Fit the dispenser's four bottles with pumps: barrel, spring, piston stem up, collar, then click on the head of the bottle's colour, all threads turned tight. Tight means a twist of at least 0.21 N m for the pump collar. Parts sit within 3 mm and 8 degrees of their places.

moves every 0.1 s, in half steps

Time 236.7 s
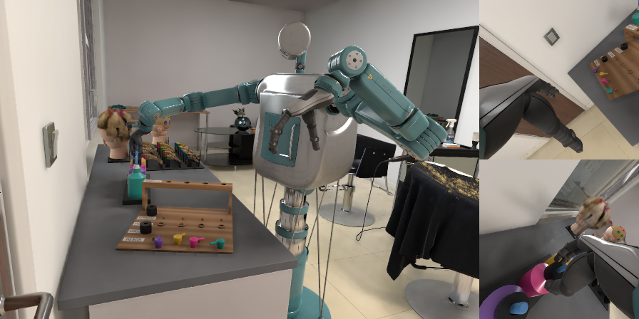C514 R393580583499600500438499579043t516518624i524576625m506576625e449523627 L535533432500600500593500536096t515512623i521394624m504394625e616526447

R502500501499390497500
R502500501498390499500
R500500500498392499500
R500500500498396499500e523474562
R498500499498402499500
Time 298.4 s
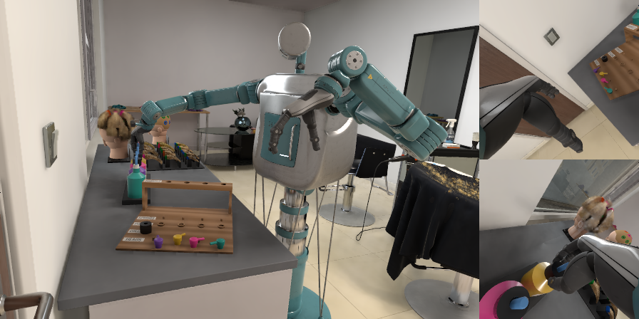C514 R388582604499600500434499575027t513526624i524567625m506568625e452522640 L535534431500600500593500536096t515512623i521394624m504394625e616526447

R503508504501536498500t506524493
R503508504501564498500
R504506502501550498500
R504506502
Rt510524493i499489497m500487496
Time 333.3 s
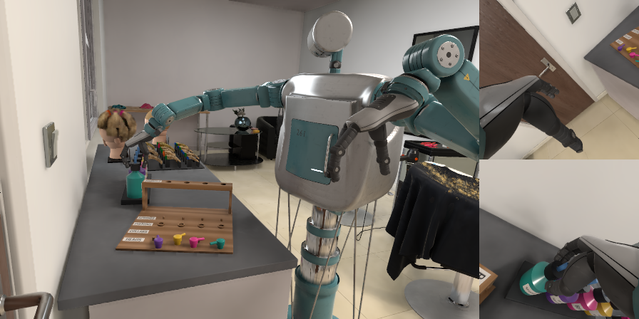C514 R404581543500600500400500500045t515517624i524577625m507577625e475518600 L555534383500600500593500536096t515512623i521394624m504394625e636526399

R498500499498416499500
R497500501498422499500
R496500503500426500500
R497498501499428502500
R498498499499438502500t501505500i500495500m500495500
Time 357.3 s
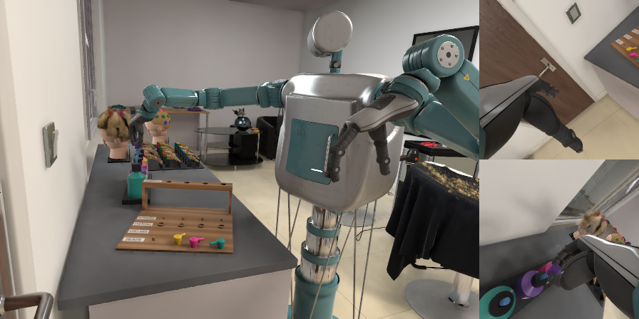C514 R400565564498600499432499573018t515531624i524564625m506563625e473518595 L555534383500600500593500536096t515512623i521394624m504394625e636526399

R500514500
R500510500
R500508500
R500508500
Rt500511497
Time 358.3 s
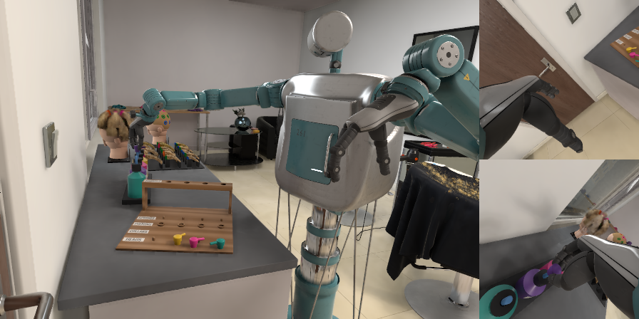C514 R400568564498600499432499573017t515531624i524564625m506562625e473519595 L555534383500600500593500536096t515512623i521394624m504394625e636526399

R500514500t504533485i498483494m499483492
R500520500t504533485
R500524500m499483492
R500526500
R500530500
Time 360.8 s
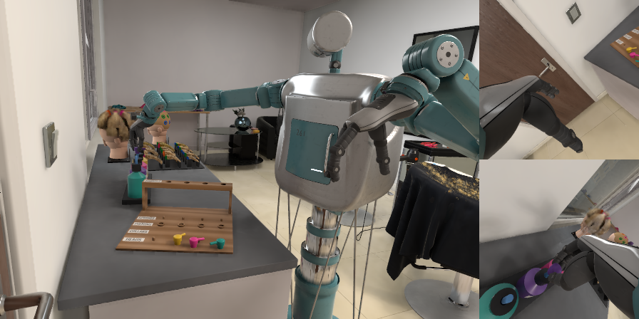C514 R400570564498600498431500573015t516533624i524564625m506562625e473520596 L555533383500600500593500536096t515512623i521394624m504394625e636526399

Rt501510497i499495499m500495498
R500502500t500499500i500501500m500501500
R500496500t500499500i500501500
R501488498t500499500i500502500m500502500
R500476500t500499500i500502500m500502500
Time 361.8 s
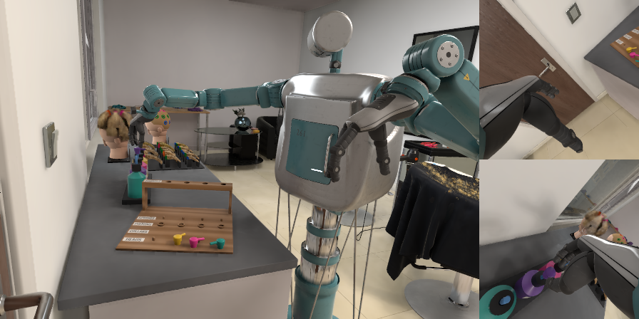C514 R400565564498600498431500573034t516523624i524572626m506571625e473518596 L555534383500600500593500536096t515512623i521394624m504394625e636526399

R501500498
R505492491500498500500e498490499
R513488480500496500500t500502500i500498500m500498500
R529492454500490500500t500505499i500496499m500497499
R543500428500484500500t500501500i500498500m500498500
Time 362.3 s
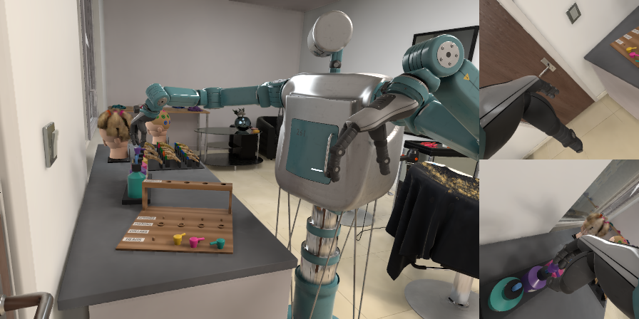C514 R404563557498600498428500569029t516525624i524568625m506569625e473517595 L555533383500600500593500536096t515512623i521394624m504394625e636526399

R551502414501480498500t500505499i500497499m500497499
R555504407501478498500t500511498i499494499m500494499
R557506406501478498500t499499501i500501500m500501500
R557508406500478500500e488506459
R556510405500478500500
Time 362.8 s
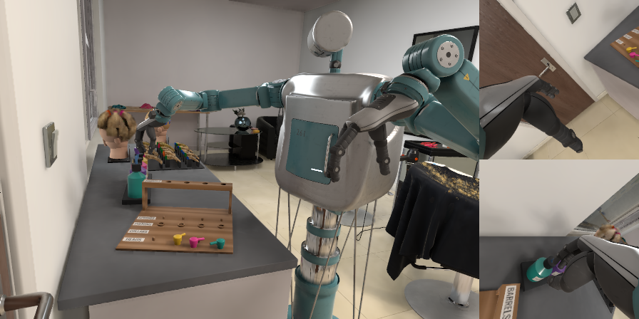C514 R419565532498600499415499553027t515526624i524568625m506569625e470520588 L555534383500600500593500536096t515512623i521394624m504394625e636526399

R556512405501478498500
R557518406501478498500
R556522408500476500500
R554526408500476500500e497516442
R554532408499478497500e500514436
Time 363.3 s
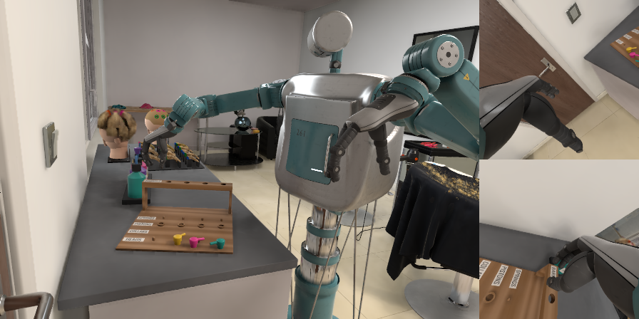C514 R433570506499600499406499534029t515525625i524569625m506569625e468524572 L555533383500600500593500536096t515512623i521394624m504394625e636526399

R553536410499478497500
R554540413500478500500
R554544413500478500500
R551546414500478500500
R550548416500478500500e517520434
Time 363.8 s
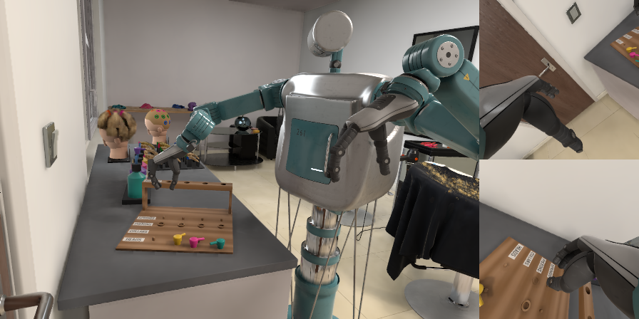C514 R447582482500600500401500514029t515525625i524569625m506569625e471531554 L555534383500600500593500536096t515512623i521394624m504394625e636526399

R550548416500478500500e522518434
R551548414500478500500e528518431
R552550416500478500500
R542554430500480500500
R532560449498482499500
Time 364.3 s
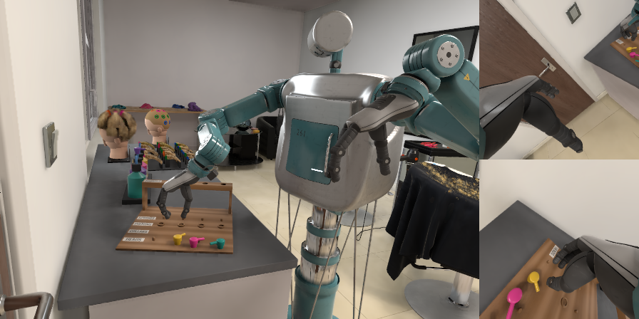C514 R459596461500600501400500495029t515525625i524569625m506569625e478536536 L555534383500600500593500536096t515512623i521394624m504394625e636526399

R517552473498488499500
R506540492498494499500
R498520499
hold
hold
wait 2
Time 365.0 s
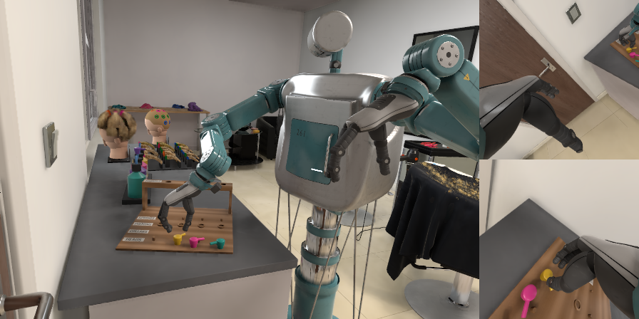C514 R461603459500600500400500490029t515525625i524569625m506569625e482540534 L555534383500600500593500536096t515512623i521394624m504394625e636526399

R500510500
R501520498501498503500
R503526499
R500526500t501504500i500498500m500498500
R499524502t501506500i500496500m500496500
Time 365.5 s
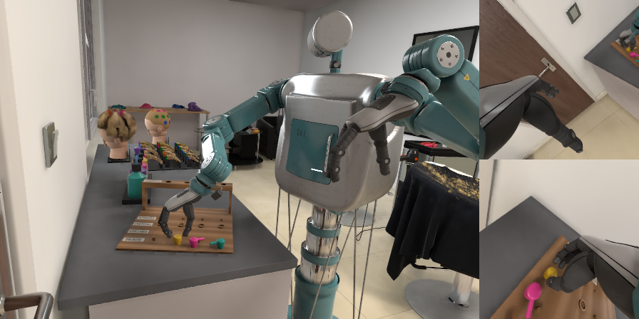C514 R461608459499600500401499489028t515526625i524569625m506569625e483543533 L555534383500600500593500536096t515512623i521394624m504394625e636526399

R500518500i500496500m500496500
R500510500t500505500i500496500m500496500
Rt500499500i500498500m500496500
Rt500501499i500499500m500501500
Rt501508498i499497499m500498499
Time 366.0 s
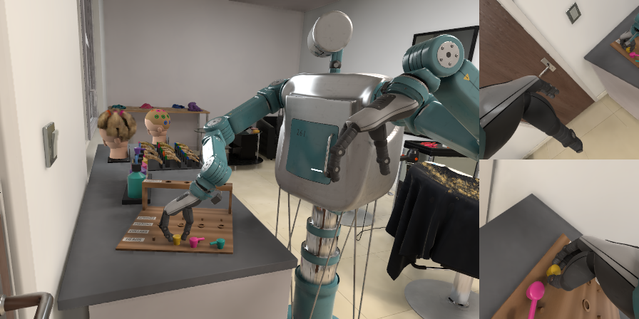C514 R461610459499600500401499489021t515529625i524565625m506565625e484544533 L555533383500600500593500536096t515512623i521394624m504394625e636526399

Rt501515496i499494498m500495498
Rt502518495i499492498m500493498
hold
Rm500493497
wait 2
R498486504
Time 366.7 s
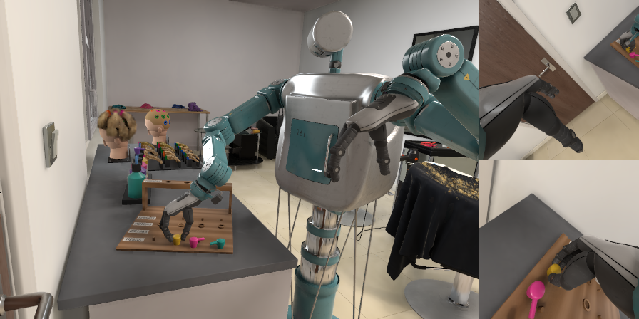C514 R461610459499600500401499489017t515532624i524564625m507564625e484544533 L555534383500600500593500536096t515512623i521394624m504394625e636526399

R494470511500502500500e483482511
R480456533500506500500e470476531
R469448558500510500500e462476554
R461442577500512500500e459474569
R460442583501514498500e462472575
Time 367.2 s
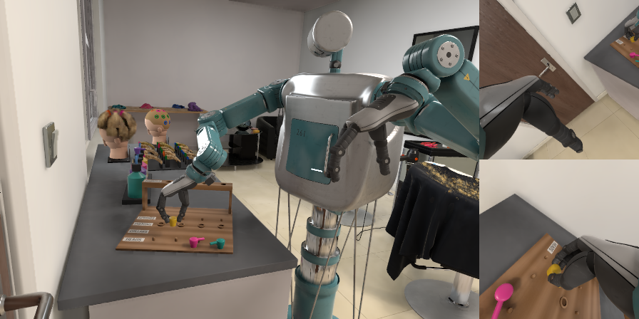C514 R455598470499600500400499496018t515532624i524564625m507564625e476538544 L555533383500600500593500536096t515512623i521394624m504394625e636526399

R457442584501514498500e467472575
R457442584500514500500e472470573
R456442586500514500500e478468575
R456442586503514499500e484466573
R457442584503514499500e487466570
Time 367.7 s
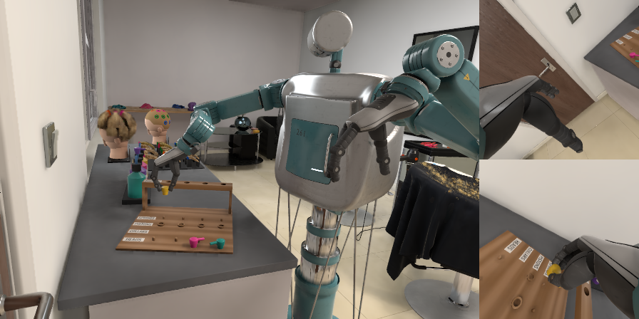C514 R444582493499600500400499509018t515532624i524564625m507564625e469530565 L555533383500600500593500536096t515512623i521394624m504394625e636526399

R457444584500514500500e492466570
R455444585500514500500
R455448587500514500500
R454452589500514500500
R454454591502514501500
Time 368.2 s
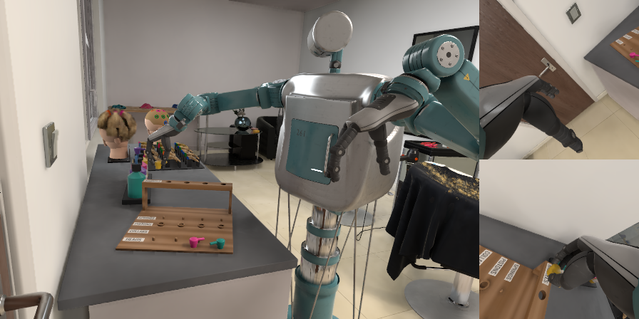C514 R433568517499600499402499521018t515532624i524564625m507564625e470522584 L555533383500600500593500536096t515512623i521394624m504394625e636526399

R454458591502516501500
R453464593501516498500
R452468594500514500500e519470558
R451472596500514500500
R452476597502514501500
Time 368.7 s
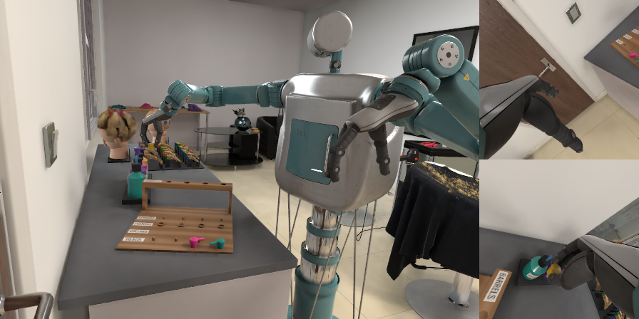C514 R420558542499600500406499535018t515532624i524564625m507564625e475515601 L555534383500600500593500536096t515512623i521394624m504394625e636526399

R452480599502514501500
R450486598500514500500
R450490598500514500500
R449492600502514501500
R449494600501514503500
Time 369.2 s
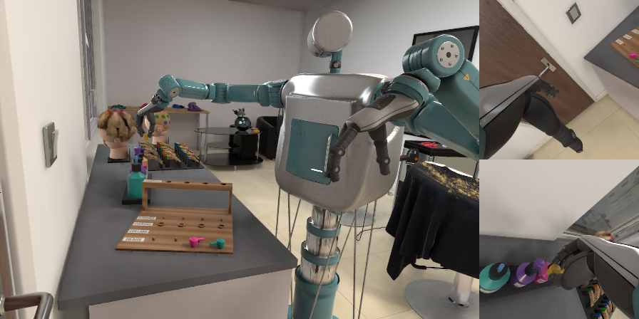C514 R407555569500600501411499547018t515532624i524564625m507564625e480512610 L555534383500600500593500536096t515512623i521394624m504394625e636526399

R452496599499514502500
R452498599500514500500
R449496600502514501500
R451500596502514501500
R458512582501514503500
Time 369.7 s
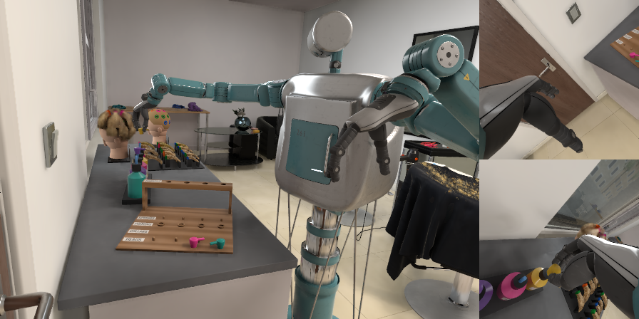C514 R394554596500600501418499558018t515532624i524564625m507564625e482511612 L555534383500600500593500536096t515512623i521394624m504394625e636526399

R468526564501512503500i498491497e494502490
R480534537e493500492
R492532511500504500500e497504494
R498520499
hold
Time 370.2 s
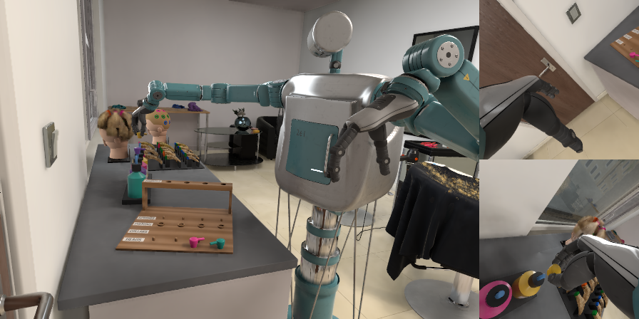C514 R390561605499600501422499563017t515532624i523564625m507564625e480512610 L555534383500600500593500536096t515512623i521394624m504394625e636526399

hold
hold
hold
R503512499502498501500
R503522499
R503524499
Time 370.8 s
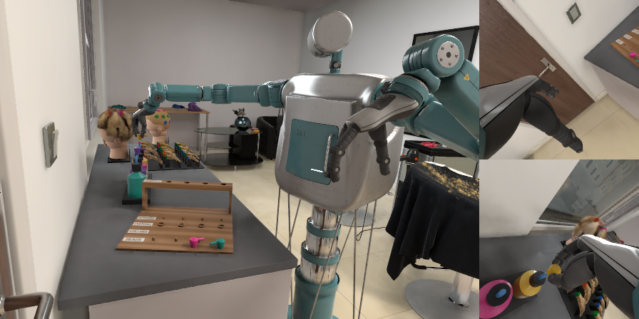C514 R390563605499600501422498562017t515532624i523564625m507564625e481513610 L555534383500600500593500536096t515512623i521394624m504394625e636526399

R501520498
R498516499
R500512500
R500508500
R500506500499500502500
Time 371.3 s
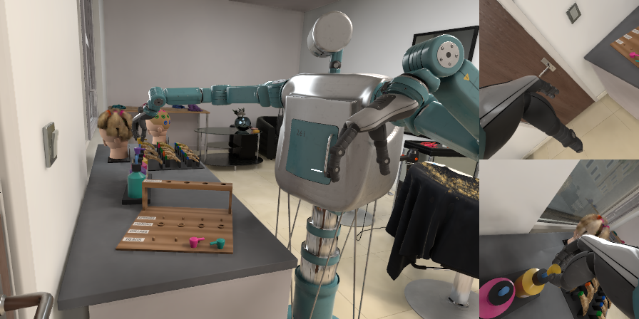C514 R390567605499600501422498562017t515532624i523564625m507564624e480514610 L555534383500600500593500536096t515512623i521394624m504394625e636526399

R500506500
hold
hold
R500510500t502520493i499490497m499492497
R500516500t504530487i498484495m499487495
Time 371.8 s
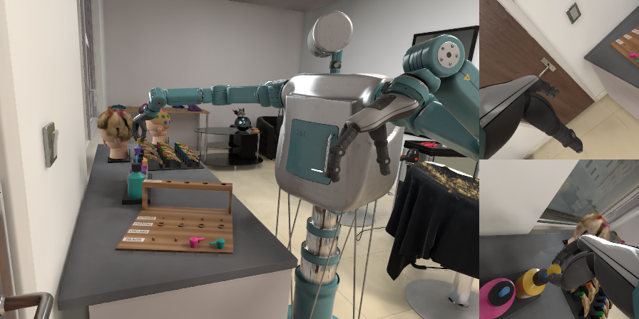C514 R390568605498600501422498562017t515532624i524564625m506564624e481514610 L555534383500600500593500536096t515512623i521394624m504394625e636526399

R500522500t504533485i498483494m499485494
R500526500t504533485i497482494
R500530500i497482493
R500530500
hold
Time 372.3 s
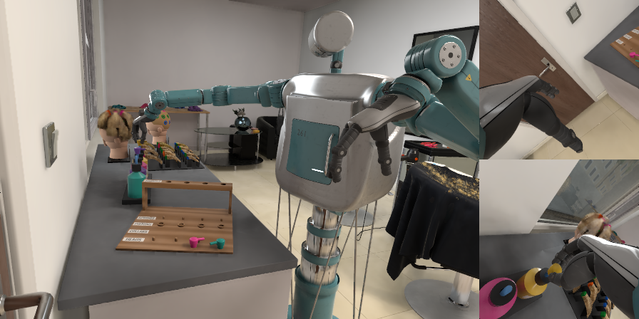C514 R390570605497600501422497562015t515534624i524564625m506564624e481514610 L555534383500600500593500536096t515512623i521394624m504394625e636526399

R499526502
hold
hold
R499518502
R499508502
R499500502
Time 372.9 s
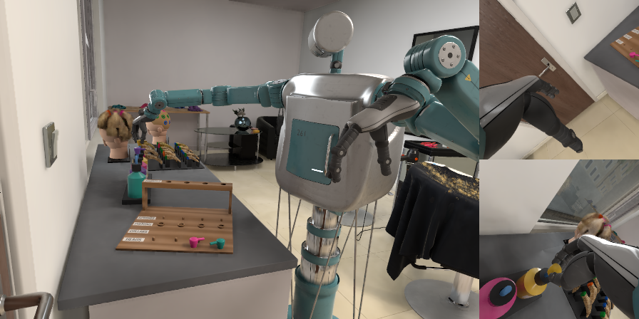C514 R390570605497600501422497562016t515533624i524564625m506564624e480514610 L555534383500600500593500536096t515512623i521394624m504394625e636526399

R500494500
R500494500
hold
hold
R500504500
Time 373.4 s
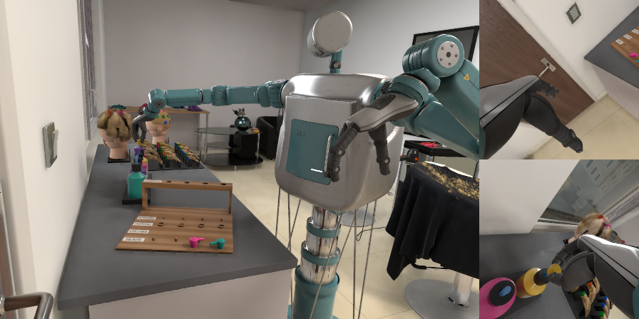C514 R390569605498600501422498562016t515533624i524564625m506564625e481514610 L555533383500600500593500536096t515512623i521394624m504394625e636526399

R500508500t503526489i498487496m500488495
Rt501509498i499496499m500496499
R500502500t500499500i500501500m500501500
R500496500t500499500i500501500m500501500
R500490500t500499500i500502500m500502500
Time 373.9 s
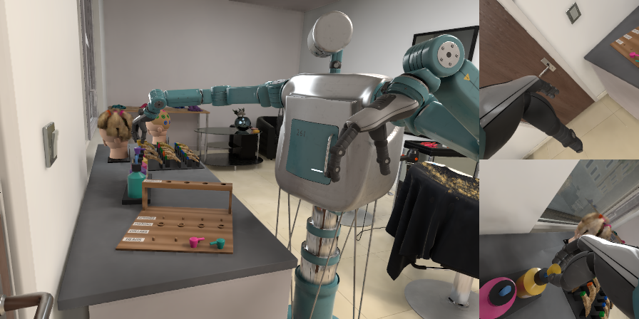C514 R390569605498600501422498562020t515531624i525566625m506565625e481514610 L555534383500600500593500536096t515512623i521394624m504394625e636526399

R500476500t500499500i500502500m500502500
R500468500t500493500i500505500m500506500
R500476500t500491500i499506500m500506500
Rt500493500i499503500m500503500
R500500500t500497500
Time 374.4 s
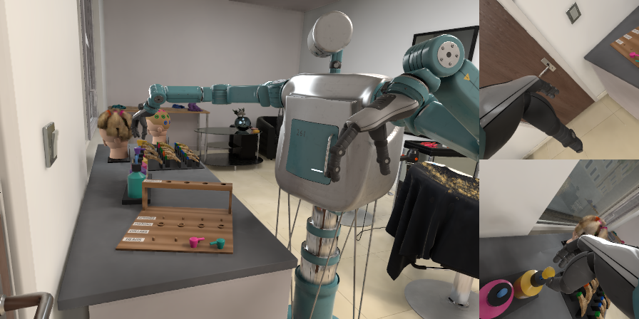C514 R390564605498600501422498562034t515523624i524572625m506572625e481513611 L555533383500600500593500536096t515512623i521394624m504394625e636526399

Ri500499500
R501500498m501500500
R505492491
R511484479
R527484453500498500500
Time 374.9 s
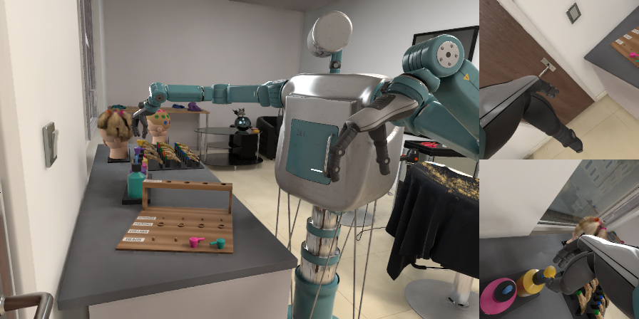C514 R391562603498600501422498562034t515522624i524571625m507571625e481513611 L555533383500600500593500536096t515512623i521394624m504394625e636526399

R543490428501496498500
R552492412501496498500
R554490404498496499500
R555490402498496499500
R556492403499496497500
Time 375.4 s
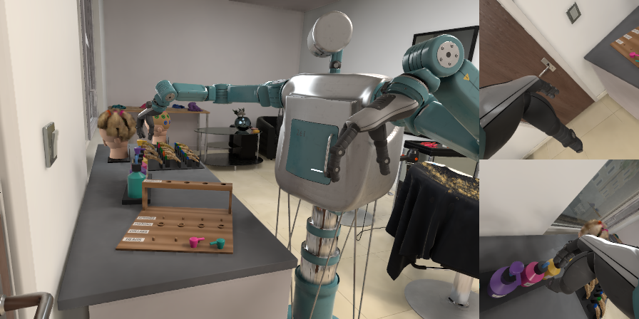C514 R404559580498600501420498559034t515522624i524571625m507571625e482512612 L555534383500600500593500536096t515512623i521394624m504394625e636526399

R557492401499496497500e482500474
R556492400498494499500
R555494402
R556500403501496498500
R556504403501496498500
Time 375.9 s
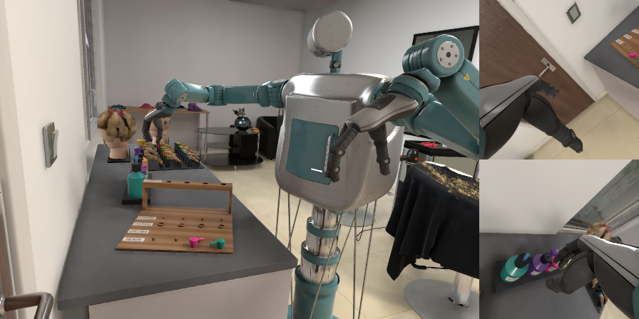C514 R420558551498600501417498556034t515522624i524571625m507571625e476514603 L555534383500600500593500536096t515512623i521394624m504394625e636526399

R555508402499494497500
R554512404e475512437
R556516405501496498500
R556520405500496500500
R556524405498494499500e483506423
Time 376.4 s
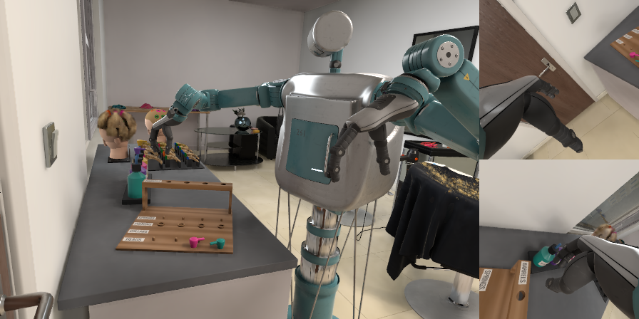C514 R435562525499600501415499552034t515522624i524571625m507571625e469519585 L555534383500600500593500536096t515512623i521394624m504394625e636526399

R553528406e483486421
R552530408500496500500e486476415
R554536408501494498500e492478409
R553540410e499478409
R552544412498496499500e506482404
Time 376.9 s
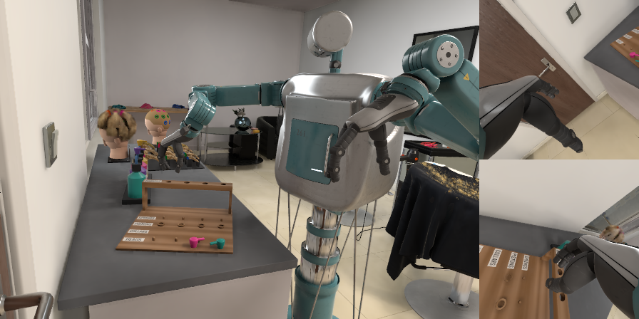C514 R449572500499600501413499549034t515522624i524571625m507571625e466514562 L555533383500600500593500536096t515512623i521394624m504394625e636526399

R550546411498496499500e513498407
R549546413498496499500e521520409
R551548414498494499500e529530411
R552548412
R552548412500496500500
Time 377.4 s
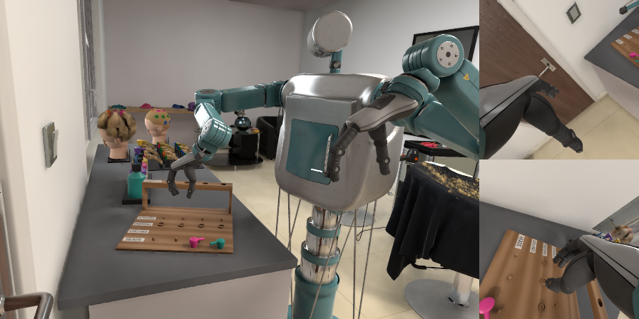C514 R462584476500600500411500545034t515522624i524571625m507571625e473519537 L555533383500600500593500536096t515512623i521394624m504394625e636526399

R552546412500494500500
R550548416
R541554427497496501500
R532558445497496501500
R516552470e542546477
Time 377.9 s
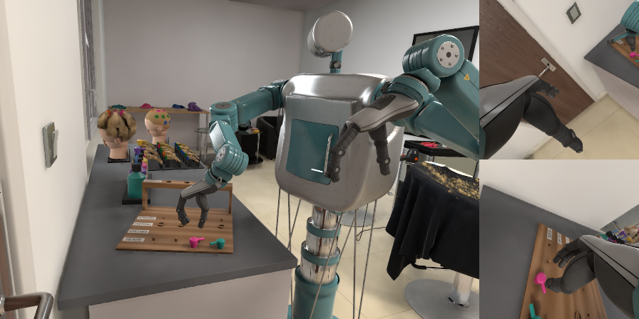C514 R472597458500600500409500542034t515522624i524571625m507571625e488529516 L555534383500600500593500536096t515512623i521394624m504394625e636526399

R505540491500498500500e524542497
R499522502e509524505
hold
R500500500
hold
hold
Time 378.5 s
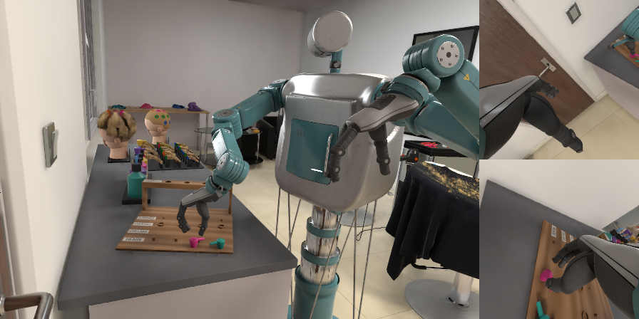C514 R473603456500600500409500541034t515522624i524571625m507571625e492534516 L555534383500600500593500536096t515512623i521394624m504394625e636526399

R500510500
R500520500
R501526498498500499500
R501526498t500503500i500497500m500498500
R500524500t500505500i500495500m500495500
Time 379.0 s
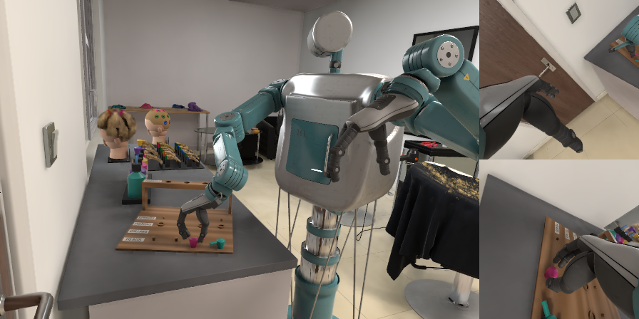C514 R473608456500600500409501541032t515524624i524570625m507570625e494537515 L555534383500600500593500536096t515512623i521394624m504394625e636526399

R500520500t500505500i500495500
R500512500t500505500i500495500m500495500
Rt500504500i500495500m500495500
Rt500504500i500495500m500495500
Rt500499500i500495500m500495500
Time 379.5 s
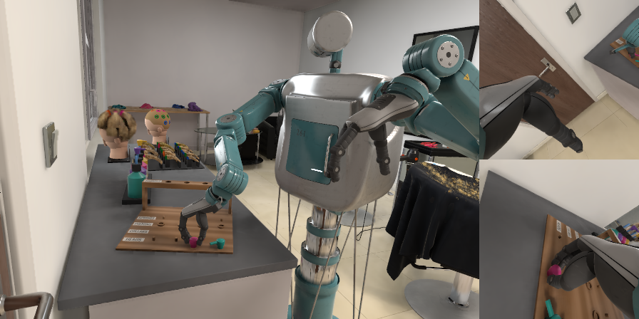C514 R473610456500600499409501541020t515528625i524563626m507564625e495538515 L555533383500600500593500536096t515512623i521394624m504394625e636526399

Rt500506498i499498499m500498499
Rt501514496i499496498m499497498
Rt502520494i499494498m499495497
Rt501517495i499493498m499493497
Ri498491498m500492497
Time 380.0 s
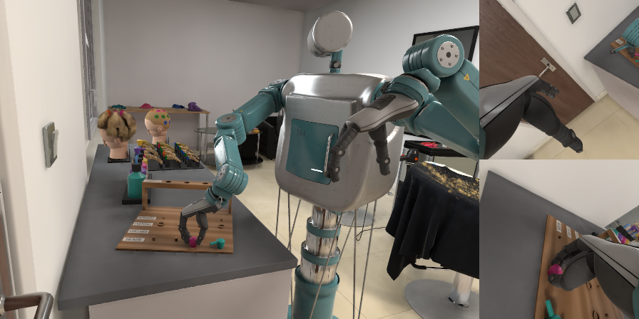C514 R473610456500600499409501541017t516531624i524563625m506563625e495538515 L555534383500600500593500536096t515512623i521394624m504394625e636526399

Ri498491497
R498496499
R496484503
R493470510
R480460533500502500500
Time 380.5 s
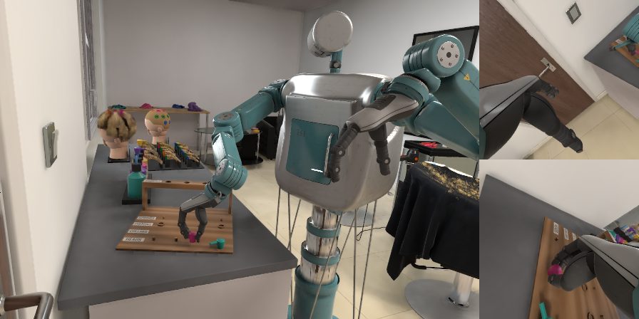C514 R472606458500600499409500541017t515531624i524562625m506563625e492537517 L555534383500600500593500536096t515512623i521394624m504394625e636526399

R465454556500504500500
R453450575500504500500
R449448579500504500500
R449450582501504498500
R449448582501506498500
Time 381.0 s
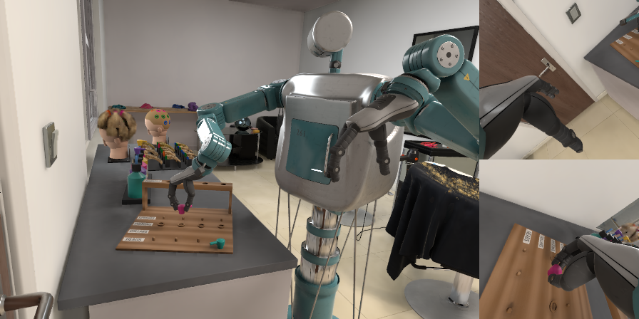C514 R459592478500600499411501545017t515531624i524562625m506563625e476531536 L555534383500600500593500536096t515512623i521394624m504394625e636526399

R448450584e459466580
R447450583502504501500e465464581
R447450583502506501500e473466581
R449450582501506498500e479468582
R448452584501504498500e485468583
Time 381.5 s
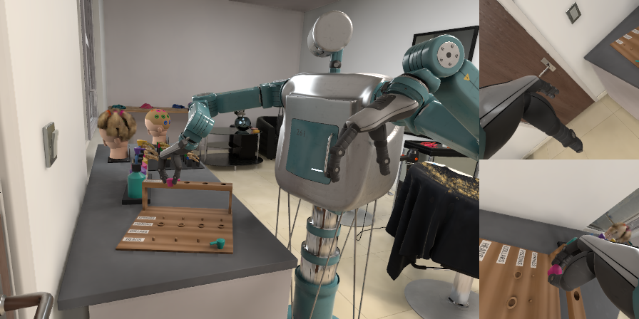C514 R446579501500600499413501549017t515531624i524562625m506563625e468523559 L555534383500600500593500536096t515512623i521394624m504394625e636526399

R446456584500504500500e491470581
R446458584500506500500e497470582
R445460586
R444462588502504501500
R446466589502506501500
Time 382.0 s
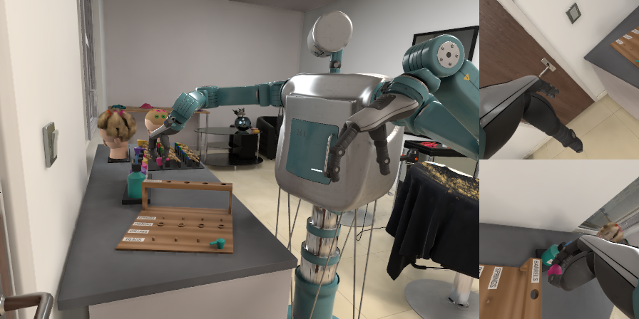C514 R433569522500600499414501552017t515531624i524562625m506563625e468515581 L555534383500600500593500536096t515512623i521394624m504394625e636526399

R446468589500506500500
R443472590500506500500
R443474590
R443476590500504500500e521482554
R444478592500506500500e520482547
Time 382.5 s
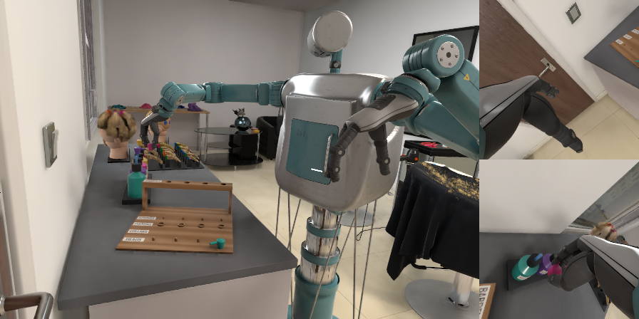C514 R418561546501600499417501556017t515531624i524562625m506563625e473511598 L555534383500600500593500536096t515512623i521394624m504394625e636526399

R444480592
R442482591500504500500
R442482591500506500500
R442482591
R444484588501504503500
